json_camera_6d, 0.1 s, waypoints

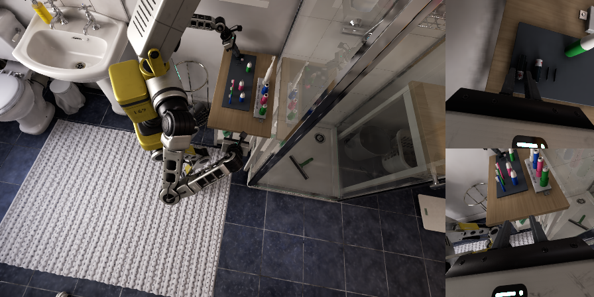R 66 -59 928, 13 -53 84, 98 19 -2, 39. L 93 -603 1262, 52 40 76, -16 92 -37, 20. Base. Camera 973, 5 -36 -93
{"right": {"position": [0.066, -0.059, 0.928], "rotation": [0.149, -0.823, -0.548, 0.981, 0.193, -0.024], "gripper": 0.039}, "left": {"position": [0.093, -0.603, 1.262], "rotation": [0.837, -0.069, -0.542, -0.162, 0.916, -0.367], "gripper": 0.020}, "base": [0.000, 0.000, 0.000]}

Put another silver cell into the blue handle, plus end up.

{"right": {"position": [0.065, -0.058, 0.927], "rotation": [0.146, -0.819, -0.556, 0.981, 0.191, -0.025], "gripper": 0.039}, "left": {"position": [0.093, -0.603, 1.262], "rotation": [0.837, -0.069, -0.543, -0.162, 0.916, -0.367], "gripper": 0.000}, "base": [0.000, 0.000, 0.000]}
